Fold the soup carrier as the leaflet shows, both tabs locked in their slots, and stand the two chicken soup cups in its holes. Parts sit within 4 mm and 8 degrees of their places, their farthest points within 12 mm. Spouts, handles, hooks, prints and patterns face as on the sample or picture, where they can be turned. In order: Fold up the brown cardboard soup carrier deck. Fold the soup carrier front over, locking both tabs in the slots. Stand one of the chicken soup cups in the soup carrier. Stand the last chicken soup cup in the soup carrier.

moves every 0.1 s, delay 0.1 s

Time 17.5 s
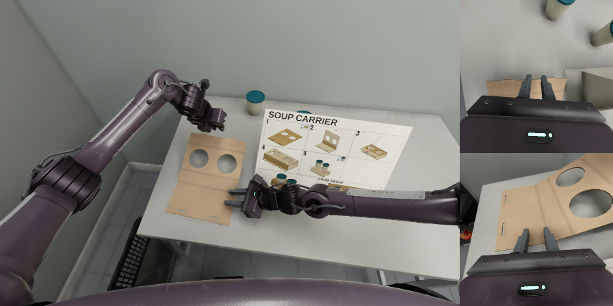C554 R496663324421554528533500594030e606580279 L488636379531587537592481467015e420586296

L499500500500500500496
hold
L500499499500500500497
L500499499
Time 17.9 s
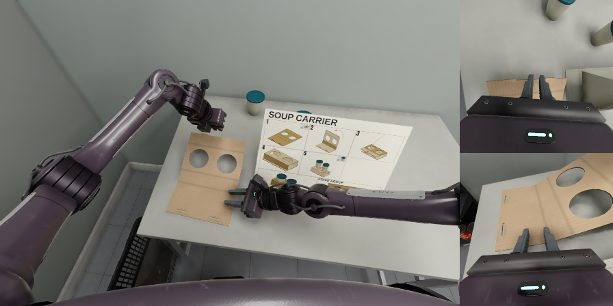C554 R496663324421554528533500594030e606580279 L488636379531588537592481467007e420586296

L499500500500500500497
L499500500
L500503501498500501500
L501510505494500502500
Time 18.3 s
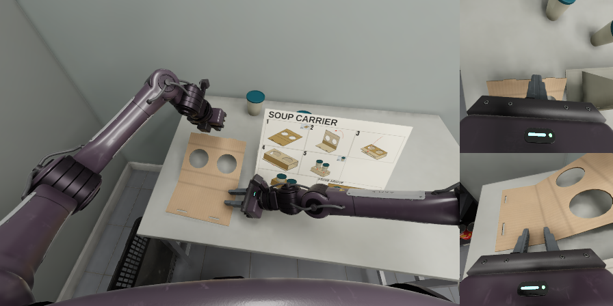C554 R496663325421555528533500594030e607581279 L489637380530589535593481467000e422585296

L503518508490499502500
L506526507489499502500
L507529504489500502500
L504525499492500502500
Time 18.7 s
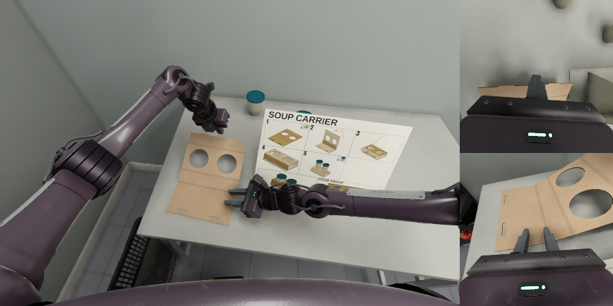C554 R496663324421554528533500594030e606580279 L491647382527594521593479471000e436578302

L501519494
L497504491499500499500
L495487488499501496500
L494474483499501493500
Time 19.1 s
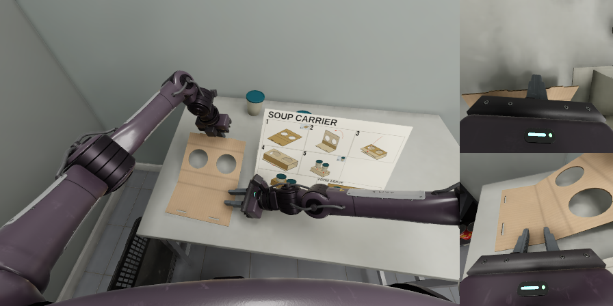C554 R495663324421554528533500594030e606580279 L491648379529594518593477471000e435579302

L493467478499502491500
L491465473500503490500e464508489
L490466471501503489500e457503486
L489469468502503489500e453499483
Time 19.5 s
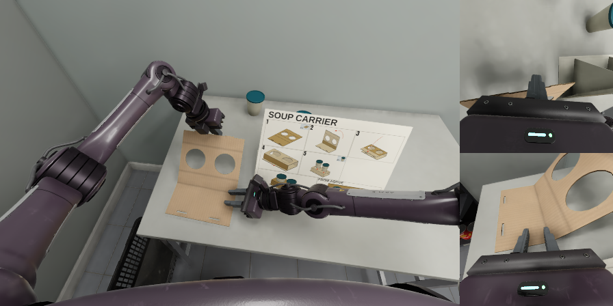C554 R496663324421554528533500594030e606581279 L487632368545587518586462467000e418583296

L489472465503503490500e451495480
L489477463504503491500e450493475
L488481461506503493500e455497470
L488485460508502495500e461503464
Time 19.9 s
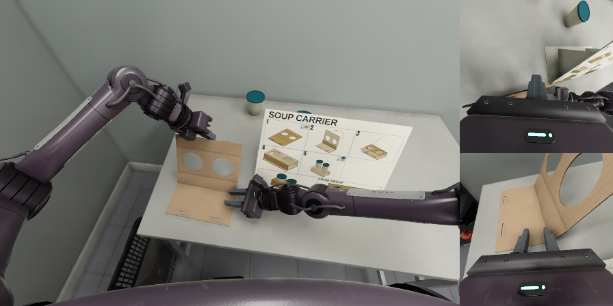C554 R496663324421554528533500594030e606581279 L483622352556580523580455460000e397581285

L488489460510501496500
L489495462510500497500
L492500465510500498500e475505459
L494504467511501498500
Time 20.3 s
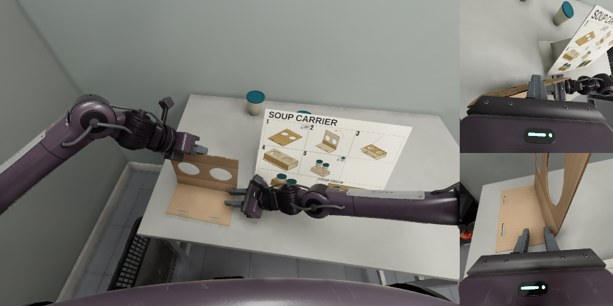C554 R496663325421555528533500594030e607581280 L479620336559572536578459453000e383583268

L495508468513501497500
L496511469514500496500
L496514469514500496500
L496517470514500497500
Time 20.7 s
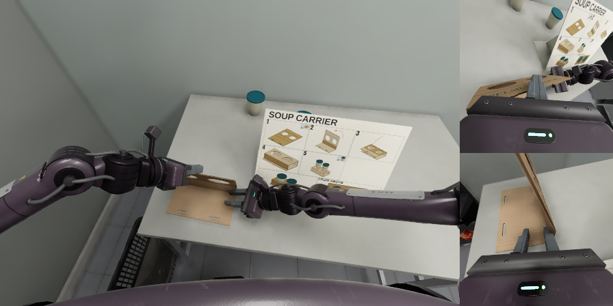C554 R496663325421555528533500594030e607581280 L477623325563561548576464446000e373578247

L495519473514500497500
L493522476511500498500
L492524479507500499500
L488527484
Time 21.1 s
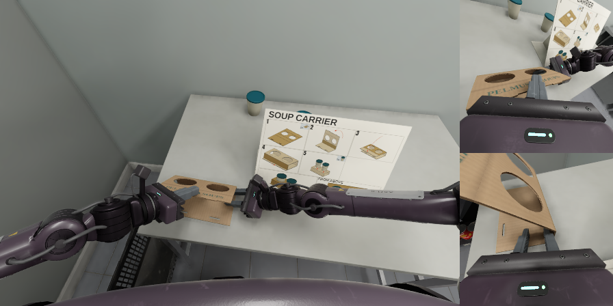C554 R496663325421555528533500594030e606581281 L474632313565551557575471440000e368570236

L485530489
L485530494501500500500
L487529498
L490523499
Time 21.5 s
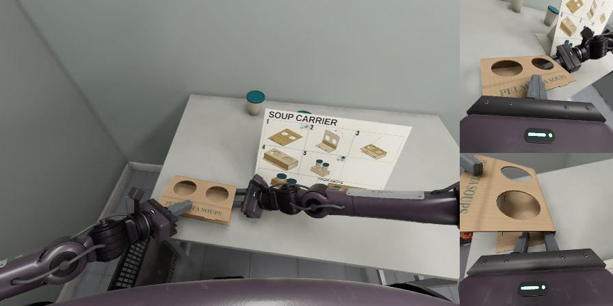C554 R496663325421555528533500594030e607581280 L468645310565550558575472440000e369571234

L493515500
L496508501
hold
L499501500
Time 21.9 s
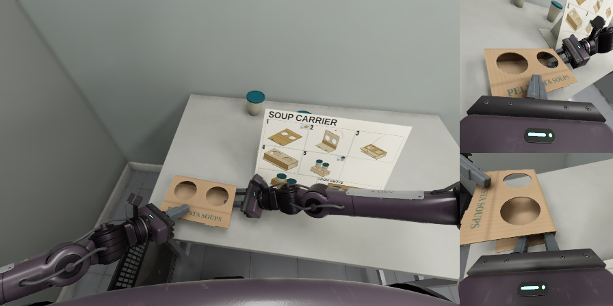C554 R496663325421555528533500594030e606581280 L466649311565550558575472440000e369573233

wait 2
R504504497 L500500500
R505498495
R506496495
R511494495
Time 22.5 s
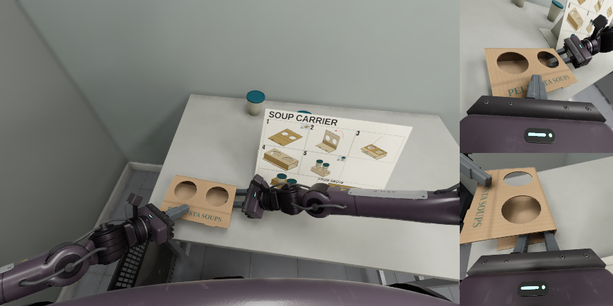C554 R498662323423557527533500594030e608579278 L465649310565550557575472440000e369572232

R520489492
R526484491
R518481494497502499500 L501500498501502501500
R505479498492505498500 L501501499502504503500
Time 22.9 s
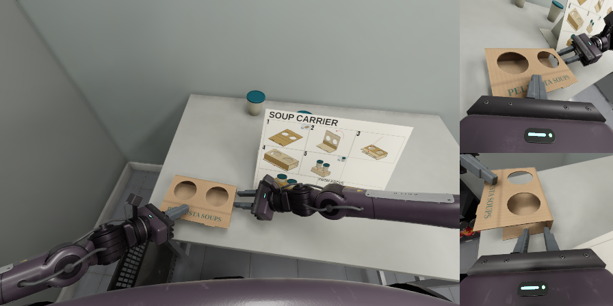C554 R506656320423558527535502594030e615573273 L465648310565550557574473439000e369572233

R499477500486508496500e503486504 L501502499503507505500
R498477500482511495500e500486508 L501503499505510507500
R496478500481513494500e496489512 L500503499506511509500
R492480500481514494517e491492518 L501502498506511509500
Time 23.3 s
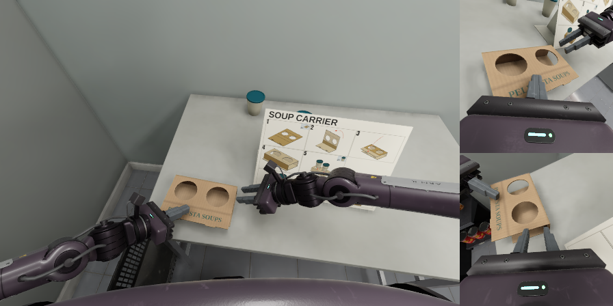C554 R506647320430568523547519586030e615567275 L466649310567552553569483429000e369572234

R486485501481515494500e483496526 L502502497506511508500
R481490502482516493500 L501502498505511508500
R478496502483517492500 L501502499504509506500
R478500502483517492500 L500501499503505504500
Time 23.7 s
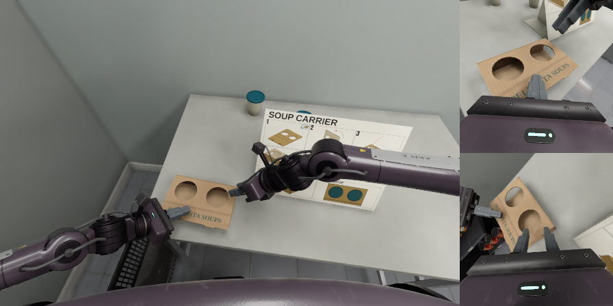C554 R497642322445582517571536561047e606566288 L466650309569557545556498417000e369572235

R478501501484518492500 L500501498501502502500
R478501501485518492500 L501500498500501501500
R478502501486518491500
R478501501486519491500
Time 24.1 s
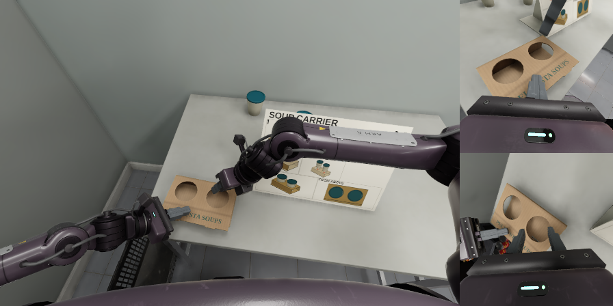C554 R488642323459591509588536530047e588567301 L466651309569558544554500416000e369572235

R478501501487520491500
R478503502488520490500
R480505501489520490500
R483507500491519490500e454492510
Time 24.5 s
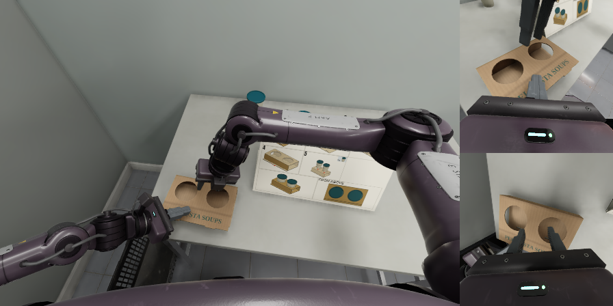C554 R479644324473596502596527500047e567568308 L467651309569558544554500416000e369572235

R490508500494515492500e465488507
R498507499496510495500e480494503
R502504498498505498500
hold
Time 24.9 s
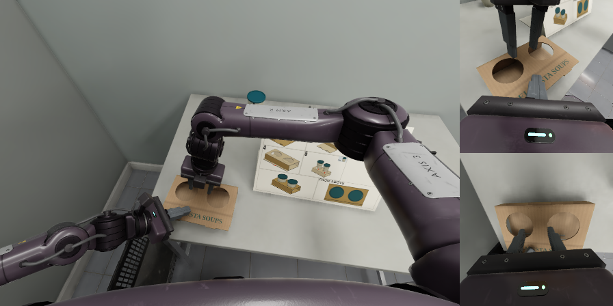C554 R475647324483599498596516478047e558565310 L467650309569558544554500416000e370572235

hold
R501500499500499500500
hold
L500500499
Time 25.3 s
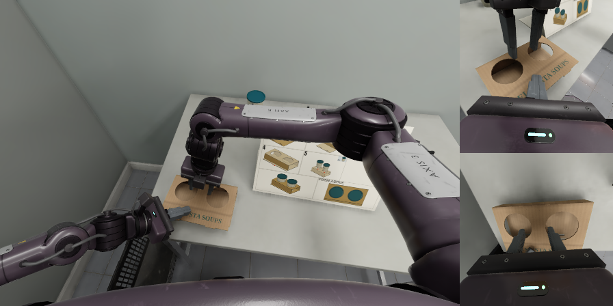C554 R475647324484599497596515478047e557565310 L467650309569558544554500416000e370572235

hold
hold
hold
R502499499
hold
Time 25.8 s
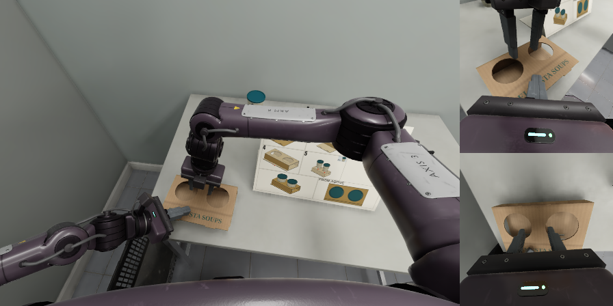C554 R475647324484599497596515478047e557565310 L467650309569558544554500416000e369572235

hold
hold
R501502499500501497500
R502505499500501494500e481492502
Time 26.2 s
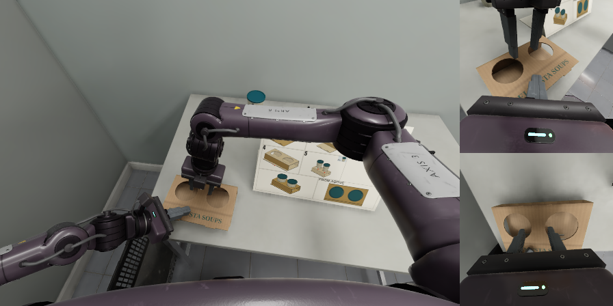C554 R475648324487599497597512477047e556564310 L467650309569558544554500416000e369572235

R501510498499500490500e471488501
R501516497499501489500e466491499
R501522497500501493500e475497498
R502527498e485506498
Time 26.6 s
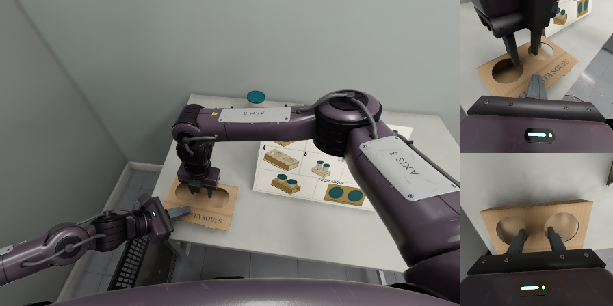C554 R476657323499600496597500477047e545561311 L467651309569557544554500416000e370572235

R503526499
R502522499
R501514499
R500507498
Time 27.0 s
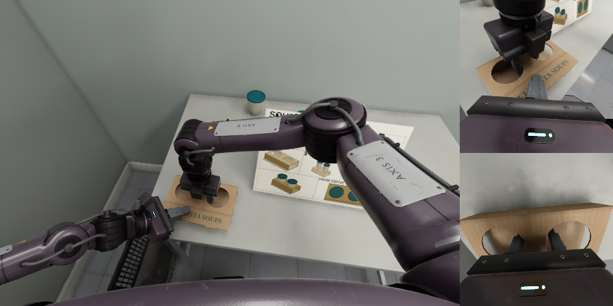C554 R476665323499600496597500477047e542565309 L467650309569558544554500416000e369572235

hold
R500501498500500500497
R500501498500500500496
hold
